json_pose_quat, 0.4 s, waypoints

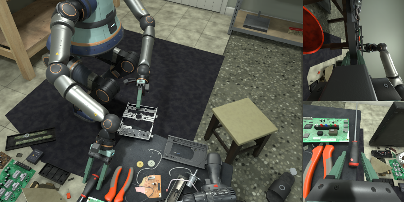R 447 -718 14, 0 -71 -71, -100 1 -1, 47. L 441 -317 14, 31 -94 -15, 3 -15 99, 20. Camera 766 -1006 865, -24 64 -73, 92 39 4
{"right": {"position": [0.447, -0.718, 0.014], "rotation": [0.269, 0.651, -0.656, 0.271], "gripper": 0.047}, "left": {"position": [0.441, -0.317, 0.014], "rotation": [0.640, 0.751, 0.114, 0.112], "gripper": 0.020}}

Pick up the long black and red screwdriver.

{"right": {"position": [0.446, -0.718, 0.014], "gripper": 0.041}, "left": {"position": [0.441, -0.316, 0.015], "rotation": [0.642, 0.750, 0.115, 0.109], "gripper": 0.000}}
